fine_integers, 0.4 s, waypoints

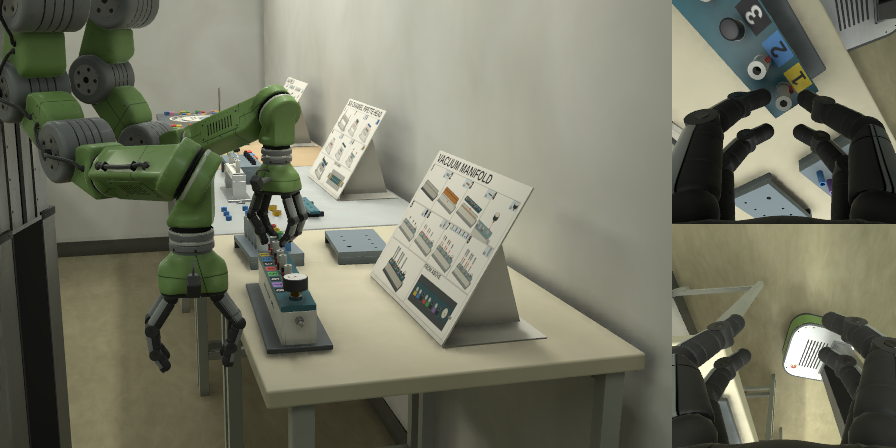R 367 -462 934, 0 0 -100, -96 -27 0, 68, tips 18 -42 146, 18 42 146, -18 42 146, -18 -42 147. L 405 87 961, 0 0 -100, -92 38 0, 22, tips 18 19 146, 18 -20 147, -18 -17 146, -18 17 146. Base. Camera 634 -1548 1384, -7 97 -23, 100 7 0
36667,-46193,93409,24998,-18967,-12,6768,1843,-4207,14644,1842,4161,14629,-1842,4199,14622,-1842,-4168,14655,40506,8664,96096,17467,-26088,2,2241,1820,1889,14634,1842,-1952,14668,-1842,-1718,14587,-1842,1716,14587,0,0,0

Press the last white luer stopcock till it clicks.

36657,-46182,93409,24990,-18962,-7,6822,1843,-4229,14645,1842,4244,14634,-1842,4231,14624,-1842,-4238,14657,40737,8557,97850,17467,-26089,4,2262,1819,1909,14632,1842,-2002,14663,-1842,-1822,14618,-1842,1820,14618,-10,-6,-1
